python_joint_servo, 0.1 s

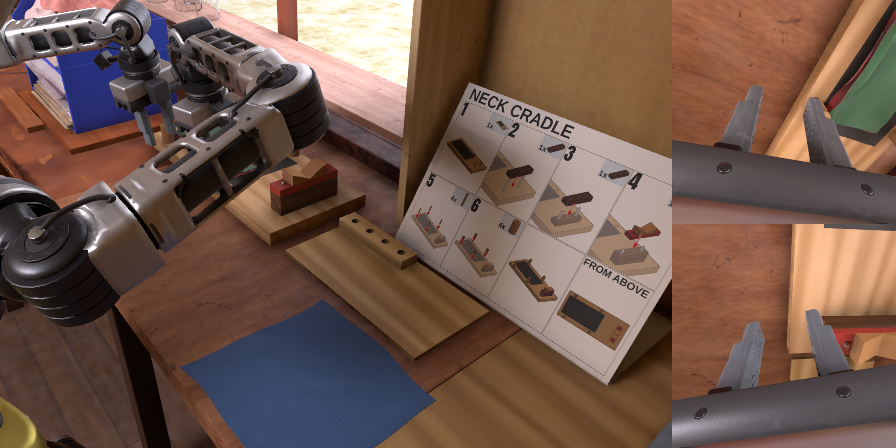R joints 109 20 -99 88 -79 87 -17, 479 -54 1032, 13 -2 -99, 99 -11 13, 38. L joints 98 28 -84 89 -89 96 142, 496 101 1033, 13 -2 -99, 98 -16 13, 37. Torso joints 392. Base. Camera -228 -685 1517, 72 41 -56, 50 -87 1
right.servo_j([1.910, 0.357, -1.720, 1.544, -1.377, 1.518, -0.290])
right.gripper.move(0.038)
left.servo_j([1.714, 0.492, -1.462, 1.551, -1.549, 1.671, 2.472])
left.gripper.move(0.037)
torso.move(0.392)
base.move(0.000, 0.000, 0.000)

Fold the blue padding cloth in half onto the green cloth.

right.servo_j([1.910, 0.452, -1.713, 1.609, -1.369, 1.533, -0.380])
right.gripper.move(0.041)
left.servo_j([1.717, 0.422, -1.460, 1.558, -1.530, 1.684, 2.594])
left.gripper.move(0.041)
